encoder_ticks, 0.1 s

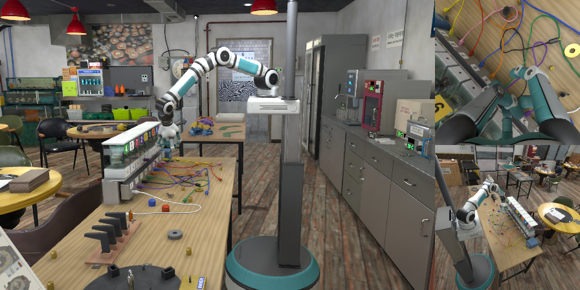R joints -41 64 68 -22 67 -24, 566 323 1040, 2 -44 -90, 23 87 -43, 39, tips 0 28 100, 20 -7 147, 16 22 108, -16 22 108, -20 -6 146. Torso joints 919. Base. Camera 106 2040 1418, 12 -97 -21, -99 -12 -1
1584,2772,2825,1796,2808,1773,39,0,28,100,20,-7,147,16,22,108,-16,22,108,-20,-6,146,919,0,0,2048

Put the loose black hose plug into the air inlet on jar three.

1594,2759,2844,1844,2801,1840,39,0,28,100,19,-7,147,15,22,109,-16,22,108,-19,-6,146,919,0,0,2048
